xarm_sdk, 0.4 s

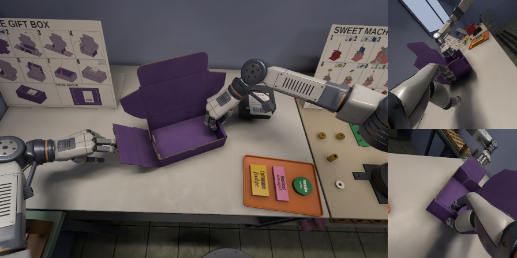R 621 -83 51, 1 1 -100, -11 99 0, 3, tips 17 37 124, 25 55 125, 9 54 124, -10 43 56, -22 42 51. L 606 283 69, 3 -47 -88, -4 88 -47, 46, tips 15 -16 125, 24 -77 126, 7 -77 126, -10 -40 66, -22 -39 60. Camera 314 118 631, 47 -18 -87, -31 -95 3
right.set_servo_cartesian([620.9, -83.3, 51.0, 179.8, 0.5, -173.7])
right.set_gripper_position(27)
right.move_thumb(17.2, 36.6, 124.0)
right.move_index(24.7, 55.0, 125.1)
right.move_middle(8.9, 54.2, 124.0)
right.move_ring(-10.3, 43.0, 56.2)
right.move_little(-22.2, 41.7, 50.7)
left.set_servo_cartesian([606.5, 282.5, 69.1, -152.2, 0.3, -177.4])
left.set_gripper_position(410)
left.move_thumb(15.2, -16.1, 124.6)
left.move_index(23.9, -77.4, 125.8)
left.move_middle(6.7, -77.4, 125.5)
left.move_ring(-9.9, -40.3, 65.8)
left.move_little(-21.7, -38.7, 60.0)

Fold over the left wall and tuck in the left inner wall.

right.set_servo_cartesian([619.4, -85.3, 37.9, 180.1, 0.1, -173.6])
right.set_gripper_position(0)
right.move_thumb(20.0, 71.9, 106.4)
right.move_index(19.9, 37.9, 117.3)
right.move_middle(5.3, 40.2, 116.4)
right.move_ring(-10.6, 42.5, 56.0)
right.move_little(-21.8, 41.7, 50.6)
left.set_servo_cartesian([611.2, 215.5, 86.2, -139.8, 0.0, -177.5])
left.set_gripper_position(414)
left.move_thumb(15.3, -15.4, 124.1)
left.move_index(23.3, -78.0, 125.0)
left.move_middle(5.7, -78.4, 125.5)
left.move_ring(-9.9, -40.3, 65.3)
left.move_little(-21.5, -38.7, 60.1)
